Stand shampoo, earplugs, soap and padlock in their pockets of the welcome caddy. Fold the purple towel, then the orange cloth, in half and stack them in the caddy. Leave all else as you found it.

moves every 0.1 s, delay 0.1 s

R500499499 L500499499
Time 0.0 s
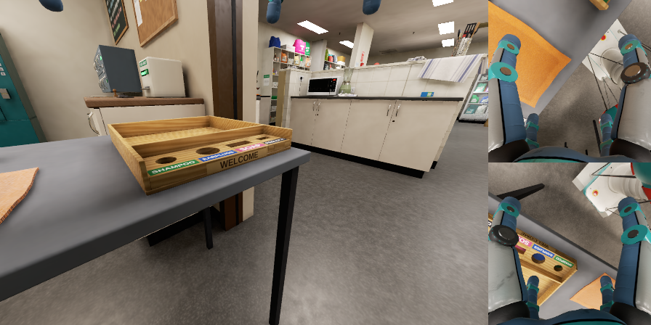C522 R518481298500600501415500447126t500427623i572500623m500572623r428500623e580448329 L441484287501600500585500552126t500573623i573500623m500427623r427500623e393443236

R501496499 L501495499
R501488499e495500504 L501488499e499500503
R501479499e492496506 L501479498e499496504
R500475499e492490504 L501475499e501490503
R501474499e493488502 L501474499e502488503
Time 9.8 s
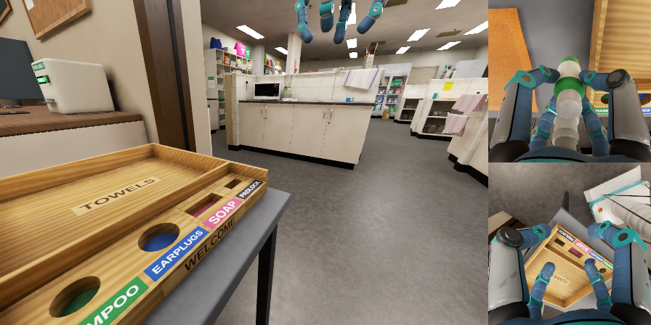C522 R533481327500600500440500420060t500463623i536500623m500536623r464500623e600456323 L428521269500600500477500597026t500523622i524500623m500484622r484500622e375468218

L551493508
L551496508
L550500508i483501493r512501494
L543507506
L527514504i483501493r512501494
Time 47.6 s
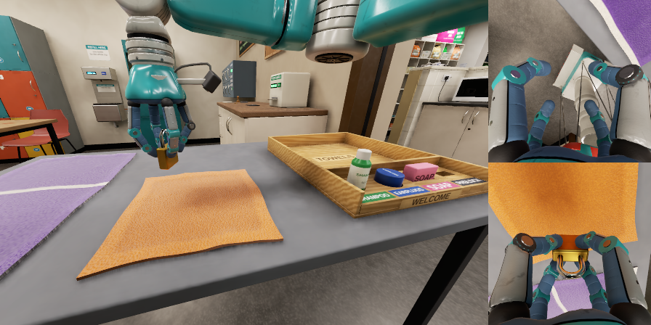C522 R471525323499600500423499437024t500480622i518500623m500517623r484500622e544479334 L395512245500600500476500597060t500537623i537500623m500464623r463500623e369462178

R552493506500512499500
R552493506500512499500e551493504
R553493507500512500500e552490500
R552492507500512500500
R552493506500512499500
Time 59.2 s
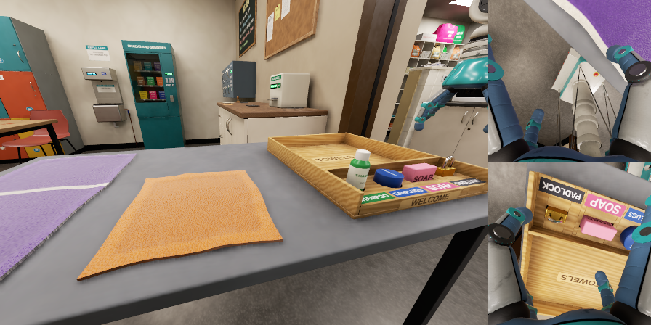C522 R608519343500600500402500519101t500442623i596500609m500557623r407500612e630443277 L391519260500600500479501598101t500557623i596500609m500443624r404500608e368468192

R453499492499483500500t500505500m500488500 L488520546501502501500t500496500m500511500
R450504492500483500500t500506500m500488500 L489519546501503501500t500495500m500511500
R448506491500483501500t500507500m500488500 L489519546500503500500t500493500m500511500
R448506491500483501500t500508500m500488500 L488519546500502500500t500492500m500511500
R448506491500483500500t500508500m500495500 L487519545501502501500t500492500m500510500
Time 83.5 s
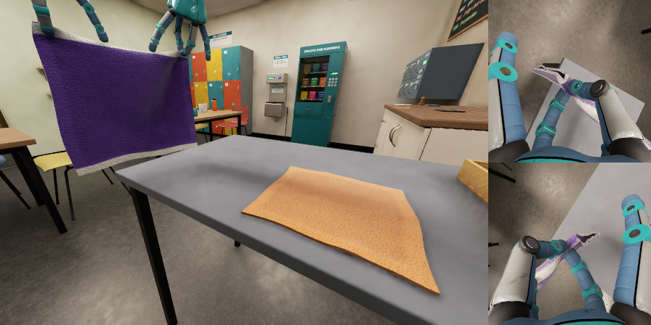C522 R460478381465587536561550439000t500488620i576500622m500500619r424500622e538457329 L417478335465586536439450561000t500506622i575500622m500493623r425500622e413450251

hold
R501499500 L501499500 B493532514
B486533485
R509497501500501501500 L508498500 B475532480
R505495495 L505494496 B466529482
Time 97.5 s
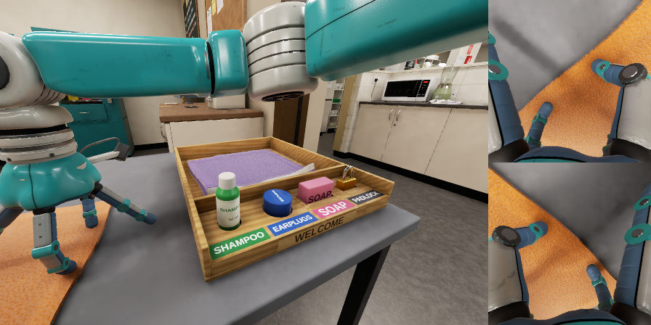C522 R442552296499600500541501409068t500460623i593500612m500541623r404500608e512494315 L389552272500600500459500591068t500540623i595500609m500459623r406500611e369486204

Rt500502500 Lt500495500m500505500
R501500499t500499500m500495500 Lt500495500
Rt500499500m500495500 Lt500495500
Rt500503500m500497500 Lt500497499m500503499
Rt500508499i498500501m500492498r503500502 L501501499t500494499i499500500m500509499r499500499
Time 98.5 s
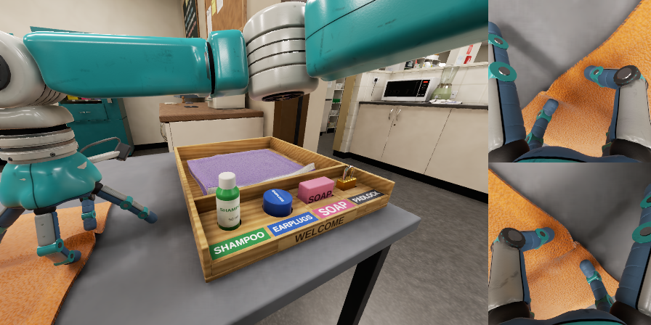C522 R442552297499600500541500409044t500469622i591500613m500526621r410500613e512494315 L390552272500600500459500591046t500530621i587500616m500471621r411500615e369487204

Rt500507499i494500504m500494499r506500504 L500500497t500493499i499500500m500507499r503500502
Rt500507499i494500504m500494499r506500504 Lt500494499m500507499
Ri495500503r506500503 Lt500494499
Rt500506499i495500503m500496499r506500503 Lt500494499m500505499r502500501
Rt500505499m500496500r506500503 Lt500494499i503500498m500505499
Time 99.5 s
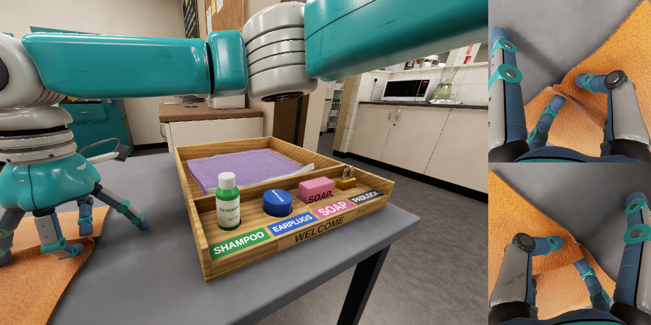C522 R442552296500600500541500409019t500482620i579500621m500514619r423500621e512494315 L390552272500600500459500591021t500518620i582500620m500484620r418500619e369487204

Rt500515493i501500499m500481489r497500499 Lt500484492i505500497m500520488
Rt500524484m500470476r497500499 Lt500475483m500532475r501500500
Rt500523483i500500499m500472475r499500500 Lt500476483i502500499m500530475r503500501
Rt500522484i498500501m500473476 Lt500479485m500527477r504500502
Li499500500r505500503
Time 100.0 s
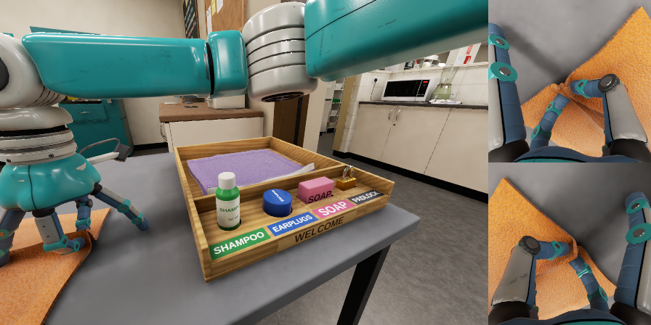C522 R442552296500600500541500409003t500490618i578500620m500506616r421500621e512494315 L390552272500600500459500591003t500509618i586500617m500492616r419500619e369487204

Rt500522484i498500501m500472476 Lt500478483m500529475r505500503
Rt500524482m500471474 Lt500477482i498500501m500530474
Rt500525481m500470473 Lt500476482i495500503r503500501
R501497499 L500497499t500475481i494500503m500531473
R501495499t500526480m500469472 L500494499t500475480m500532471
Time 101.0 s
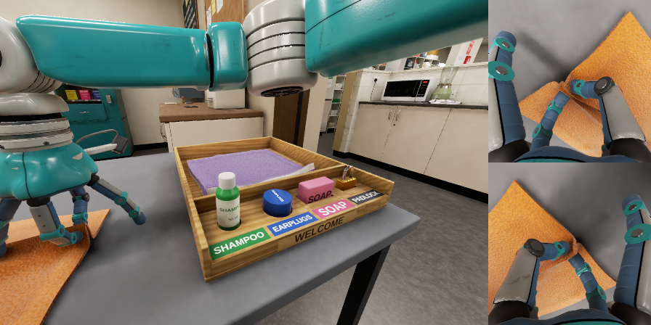C522 R442549296500600500541500409002t500491621i576500622m500506619r423500621e512492316 L390549272500600500459500591003t500508620i576500621m500492619r424500622e369485204

Rt500526478
R500497499 L501497499
R500485500 L501485499
R501470501 L500470500
R502457502503499501500 L501457502503499502500
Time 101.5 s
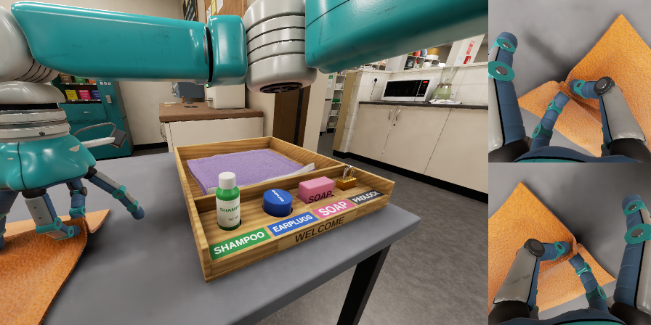C522 R442545296500600500541500409002t500491621i576500622m500506619r424500622e512491316 L390545272500600500459500591003t500508620i575500622m500492619r425500622e369484203

R503449505507499503500 L503448504506499503500
R504447510510499504500e506464507 L506446507509499504500
R506449516512498505500 L509449511512498506500
R509457527510496505500 L513457520511496505500
R512466538507494504500m500468468 L517465528508494504500
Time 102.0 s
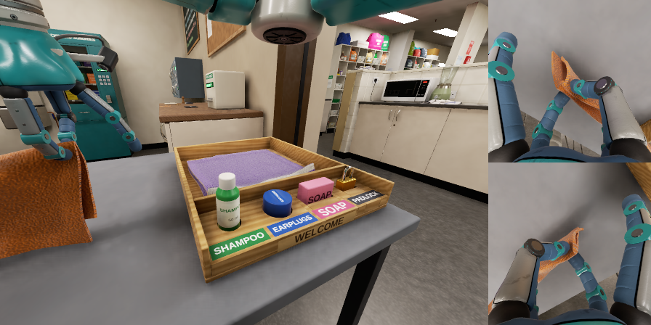C522 R444518303492598516543517412002t500491621i576500622m500506619r424500622e515475319 L392519277492598516457482588002t500508620i575500622m500492619r425500622e369472202

R513474546506493503500 L520473535505493503500
R514479548505493503500 L521479537505493503500
R514484549504493503500 L522484537504492503500
R514489550504492502500 L523488538504492503500m500532469
R515494551504492502500 L524493539504493502500e525492538
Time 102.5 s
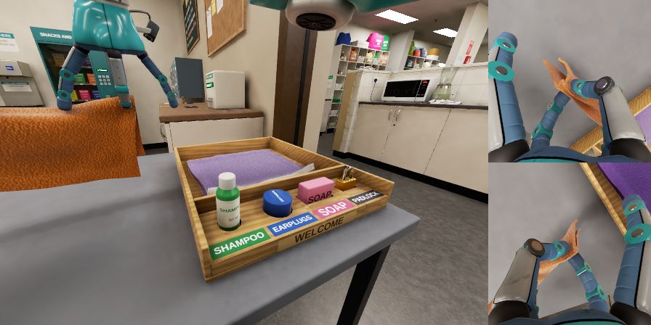C522 R450507329484596523553528420002t500491621i576500622m500506618r424500622e528468327 L403507297484596523446472580002t500508620i575500622m500493619r425500622e376467220

R515497552503492502500 L524496539503493502500e528493537
R514498552503492502500 L524497540503492502500e532497538
R514499552503493503500 L525499540503492502500e535501537
R514500551503493503500 L524500540503492503500
R514499550503492502500 L523499539503493503500
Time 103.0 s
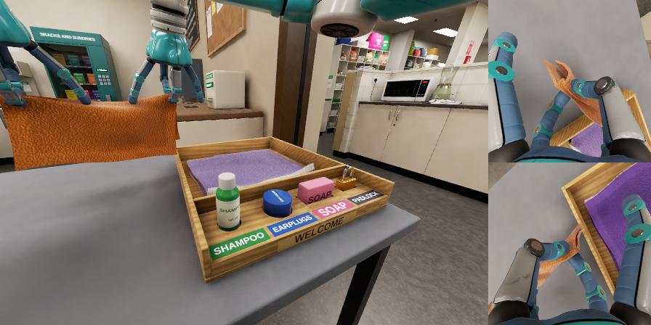C522 R458506358477594525562534430002t500491621i576500622m500506618r424500622e540470332 L416506319477594524437467570002t500508621i575500622m500493618r425500622e393465241

R512499541502493501500 L520499531503494502500
R509498530502495501500 L514498523503495501500
R504498516 L507498512502497501500
L503498503
R500498499
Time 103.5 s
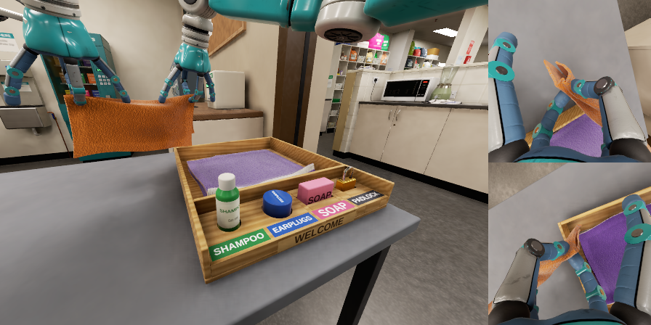C522 R462506375473593526568537437002t500491621i576500622m500505618r424500622e542471333 L423506333472593525432462563002t500508621i575500622m500493618r425500622e410465254

hold
hold
B500500499
B503500491
B507500477
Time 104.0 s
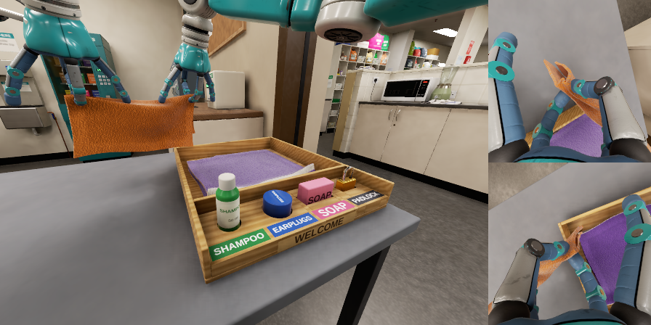C522 R462506375473593526568538437002t500491621i576500622m500505618r424500622e542471333 L423506333472593526432462563002t500508621i575500622m500493618r425500622e410465254

R501499500 L501499501 B511499460
R503499500 L503499501 B515498447
R502499501 B518495441
B520493440
B520491447
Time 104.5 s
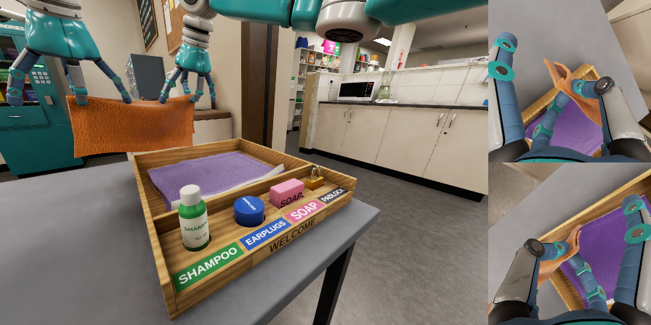C522 R462506375473593526568537437002t500491621i576500622m500505618r424500622e539471333 L423506333472593526432462563002t500508621i575500622m500493618r425500622e410465250

B518488461
B516485472
B513483484
R499498498 L500498498 B508482499
R499498497 L499497497
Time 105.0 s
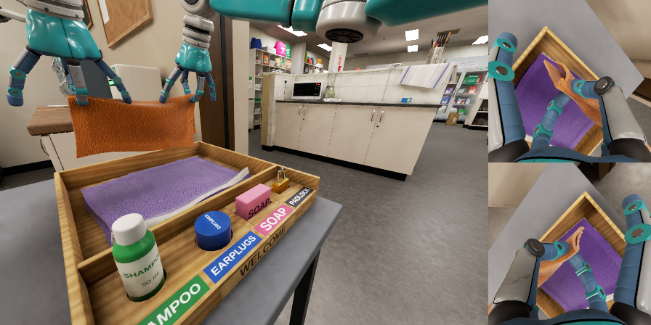C522 R462506375473593525568537437002t500491621i576500621m500505618r424500622e542471332 L423506333472593525432462563002t500508621i575500622m500493618r425500622e410465253

hold
hold
R502499501
hold
hold
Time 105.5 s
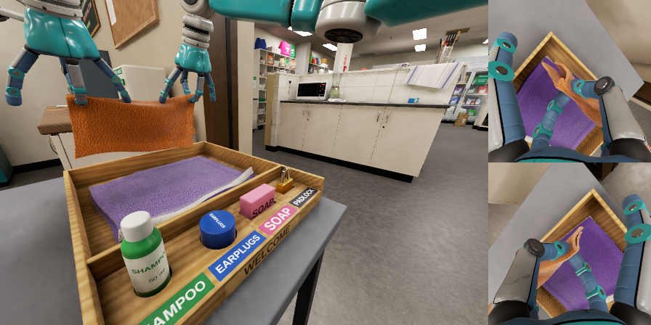C522 R462506375473593526568537437002t500491621i576500621m500506618r424500622e542471333 L423506333472593526432462563002t500508621i575500622m500493618r425500622e410465253

hold
hold
hold
B500500500
hold
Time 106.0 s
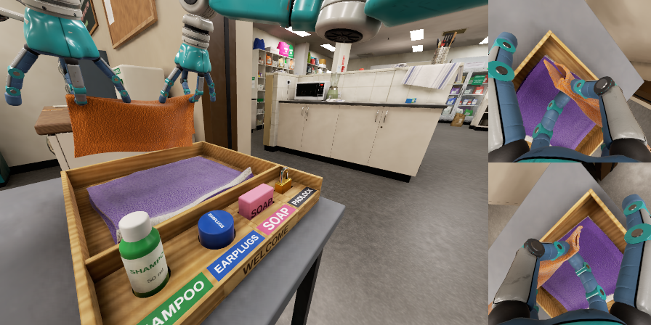C522 R462506375473593526568537437002t500491621i576500621m500506618r424500622e542471332 L423506333472593525432462563002t500508621i575500622m500493618r425500622e410465253

hold
R498499499 L498499499
R496501500
L500498498
hold
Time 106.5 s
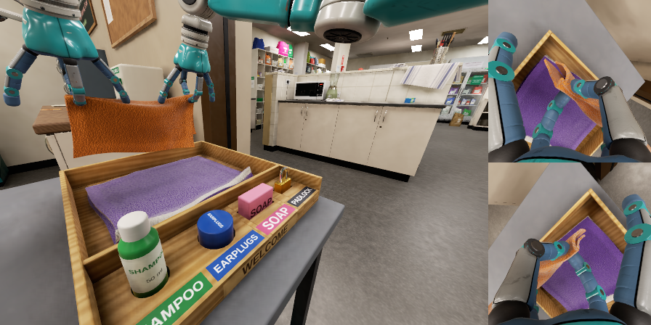C522 R462506375473593526568537437002t500491621i576500621m500506618r424500622e542471332 L423506333472593525432462563002t500508621i575500622m500493618r425500622e410465253

R502498499
L501499500
R501498500
R502497499
R502498499 L501498500
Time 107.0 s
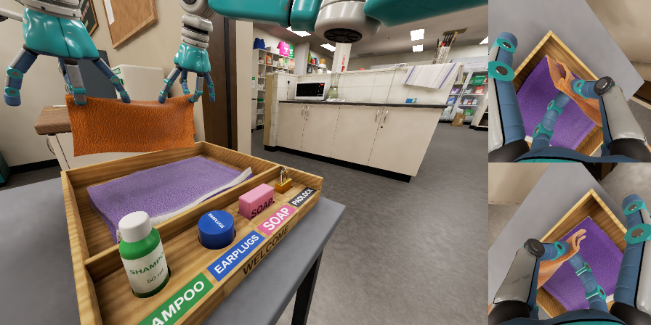C522 R462506375473593526568537437002t500491621i576500621m500506618r424500622e542471333 L423506333472593526432462563002t500508621i575500622m500493618r425500622e410465253

R501505500 L501504501
R501516501 L501516501
R502527499 L502527499
R506534496 L504533495
R511535492498500499500 L509535490499501498500
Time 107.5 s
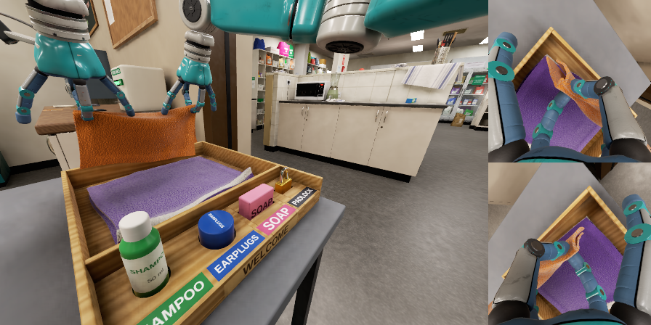C522 R463517375473593526568537437002t500491621i576500621m500506618r424500622e545477334 L424517332472593525432462563002t500508621i575500622m500493618r425500622e409471254

R516532486495500496500 L514532485496500495500
R519528482494500494500 L517529482494500493500
R521526481493500493500 L520527480493500493500
R523525480493500492500 L521525478492500493500
R523523478492500491500 L523523477492500492500
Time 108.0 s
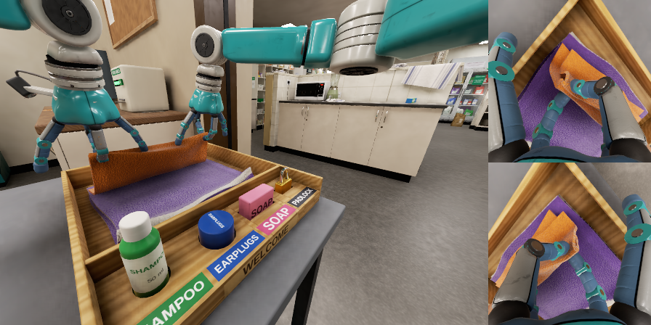C522 R474534366483597515571523434002t500491621i576500621m500506618r424500622e552485335 L434534323483597515428478566002t500508620i575500622m500493619r425500622e406481253

R524519478491500491500 L523519477492500491500
R525514478491500490500e508501501 L523515476491500490500
R525510479492500491500 L523511477491500491500
R522506480495500494500 L521507479494500494500
R520505482497500497500 L519505481497500497500
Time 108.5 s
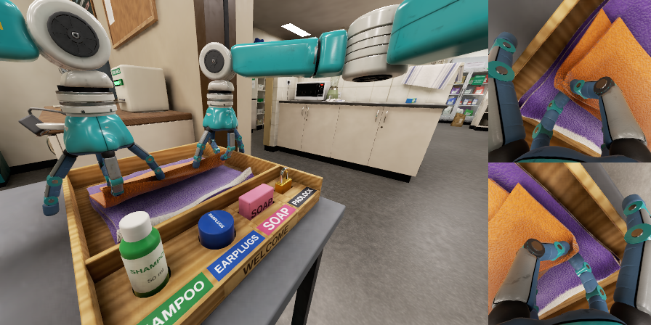C522 R486542355498600502573503432002t500491621i576500621m500506619r424500622e556486335 L445542312498600502426498568002t500508620i575500622m500493619r425500622e406487252

R518503484 L516504483
R513502488 L512503487m500533468
R507500495 L506500493
hold
hold
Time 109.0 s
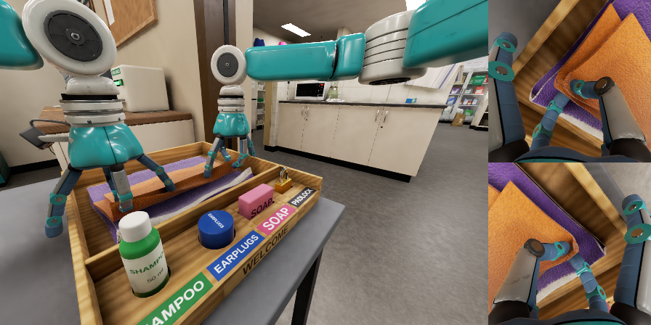C522 R492544349500600500573500432002t500491621i576500621m500506619r424500622e564488335 L452544306500600500426500568002t500508620i575500622m500493619r424500622e405489251

R501498500 L500499499m500532468
R501498499t500518486i504500498m500476480r496500498 L501499498t500483486i505500498m500524479r496500498
R502497499t500498497i511500494m500500497r488500493 L501498498t500503498i513500493m500501497r488500494
Rt500480502i515500491m500522504r484500490 L501497498t500521503i516500490m500479504r484500491
R501494500t500477503i513500492m500528505r488500493 L500494499t500524503i515500490m500474505r485500490
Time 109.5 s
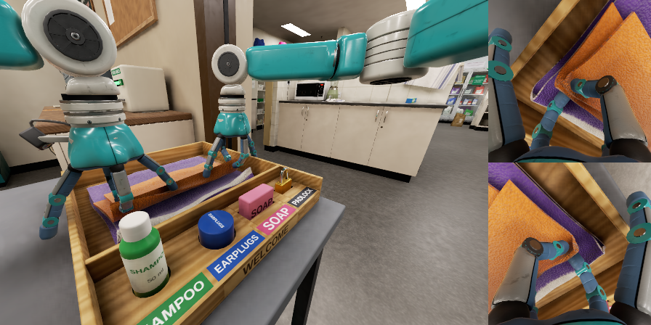C522 R493544349500600500573500432005t500488620i582500618m500506618r418500619e564488335 L452544305500600500426500568006t500511620i583500618m500492618r417500619e405489251

R500490499t500479503i509500493m500528505r489500492 L500490499t500521503i511500492m500473505r489500491
R499484499t500491501i507500495m500513502r493500494 L500482500t500509501m500487502
R499477500t500499500i505500496m500504500 L500474500t500501500m500497500r497500497
R499469501 L500465500r497500497
R499465500m500499500r498500498 L500458500
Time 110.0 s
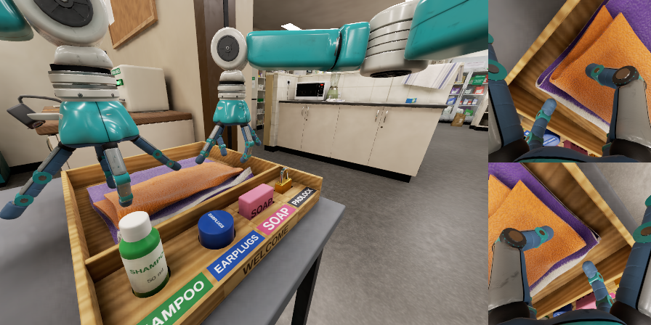C522 R493536349500600500573500432052t500467623i596500609m500533623r406500611e564485336 L452535305500600500426500568052t500533623i596500608m500467623r407500612e405485251

R500470500i502500498r498500498 L500455500
R500478500r498500498 L500457500
R500488500 L500465500
Rr498500498 L500475500
Rr498500498 L500487500
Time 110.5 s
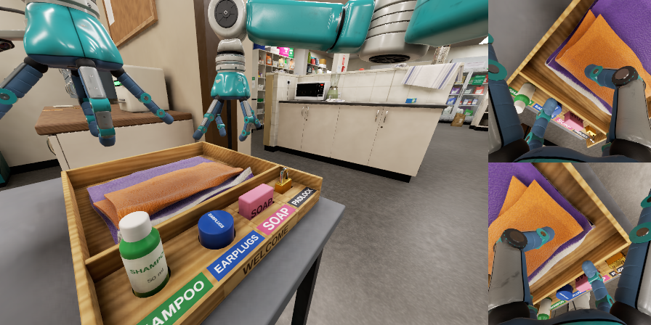C522 R492525349500600500573500432051t500468623i595500610m500532623r408500612e564479336 L452514305500600500427500568051t500532623i597500608m500468623r408500612e405473252

Rr498500498
Rr498500498
hold
R499500500
R494509503
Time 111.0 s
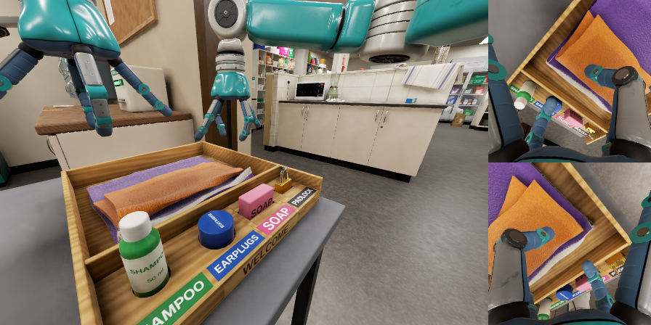C522 R492525350500600500573500432051t500468623i595500610m500532623r410500614e563479336 L452512306500600500427500568050t500532623i597500608m500468623r408500612e406472252

R489520506
R484528509
R482532511
R486530508
R493526503
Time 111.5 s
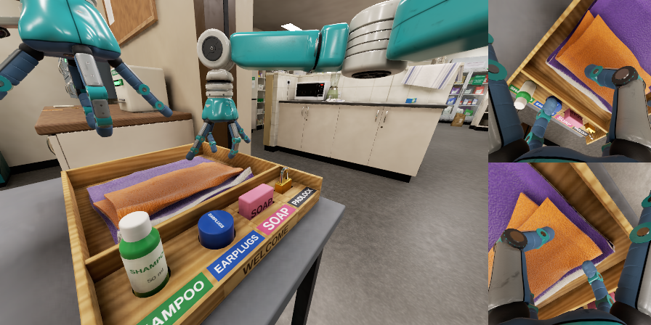C522 R485539354500600500573500432050t500468623i595500610m500532623r410500614e556485335 L452513306500600500427500568050t500532623i597500608m500468623r408500612e406472252

R498519501
R499512500e499504499
R499506500500499500500
R498501500500498500500
R496499501500498500500
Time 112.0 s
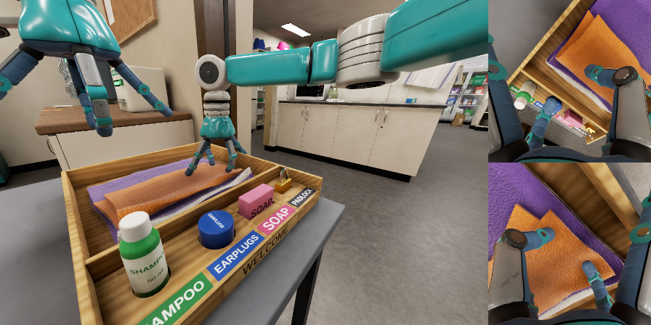C522 R483547355500600500574500433050t500469623i595500610m500532623r410500614e553489334 L452513306500600500427500568050t500532623i597500608m500468623r408500612e406472252

R494499502500497500500
R495499501
Ri501500499
Ri501500499
Rt500499500
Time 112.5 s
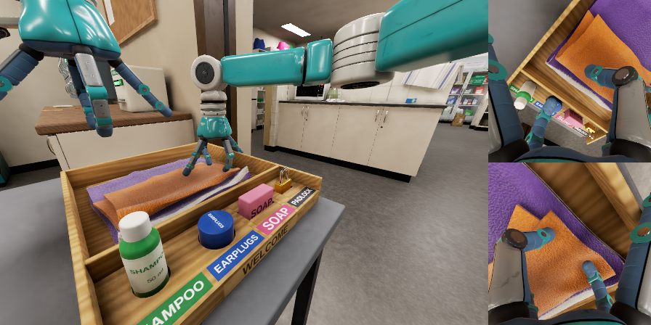C522 R481547356500600500576499435050t500469623i595500609m500532623r410500614e550489334 L452513306500600500427500568050t500532623i597500608m500468623r408500612e406472252

Ri502500498
Rt500498501
R501496500m500499500
R501484500
R500470500
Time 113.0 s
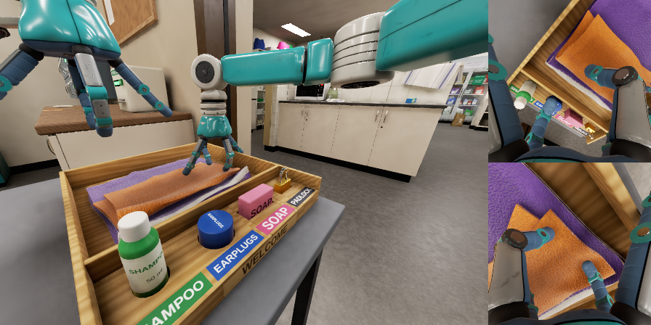C522 R481546356500600499576499435051t500468623i595500609m500532623r410500614e551489334 L452513306500600500427500568050t500532623i597500608m500468623r408500612e406472252

R500458500
R501451499t500501499
R500449499
R500452500
R500461500m500501500e497477499
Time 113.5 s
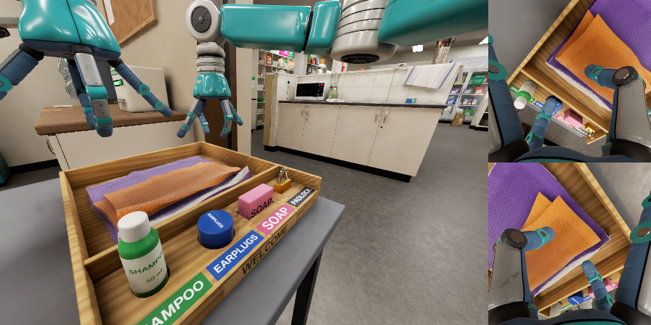C522 R481522356500600500576500435050t500468623i595500609m500531623r410500614e550479335 L452513306500600500427500568050t500532623i597500608m500468623r408500612e406472252

R501472499e498483499
R501485499
hold
hold
hold
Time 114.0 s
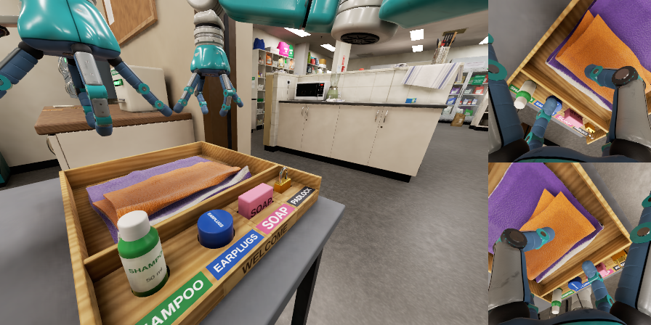C522 R481512356500600499576500435050t500468623i595500609m500532623r410500614e550471334 L452512306500600500427500568050t500532623i597500608m500468623r408500612e406471252

R500499499501500500500
hold
R501498499
hold
hold
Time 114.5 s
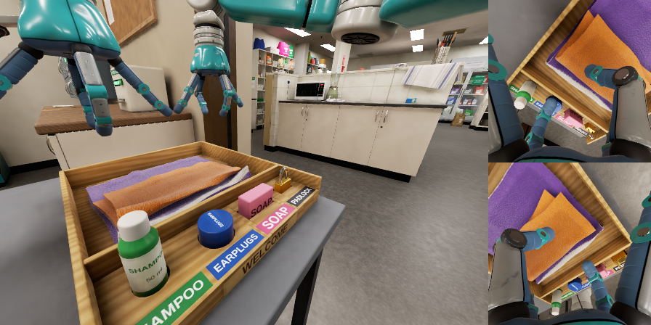C522 R481512356500600500576500435051t500468623i595500609m500532623r410500614e550471334 L452512306500600500427500568050t500532623i597500608m500468623r408500612e406471252

hold
hold
hold
hold
hold
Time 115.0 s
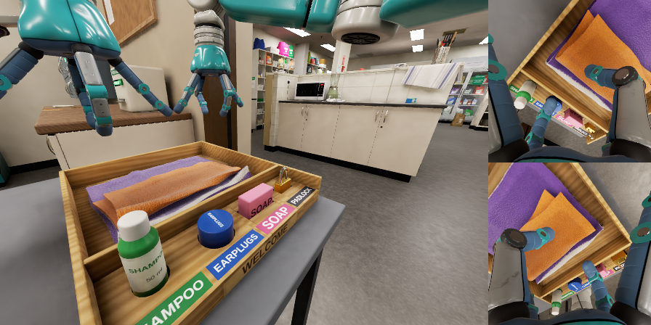C522 R481512356500600500576500435051t500468623i595500609m500532623r410500614e550471334 L452512306500600500427500568050t500532623i597500608m500468623r408500612e406471252

hold
hold
hold
hold
hold
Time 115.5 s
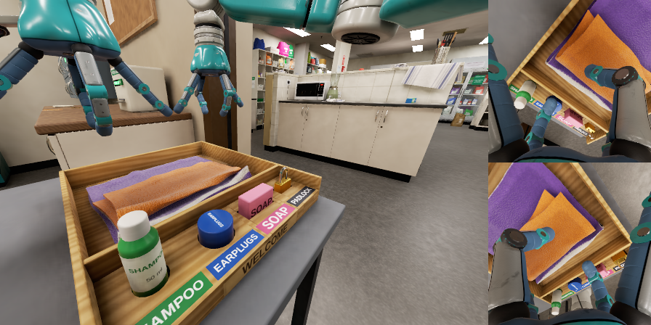C522 R481512356500600500576500435051t500468623i595500609m500532623r410500614e550471334 L452512306500600500427500568050t500532623i597500608m500468623r408500612e406471252

done
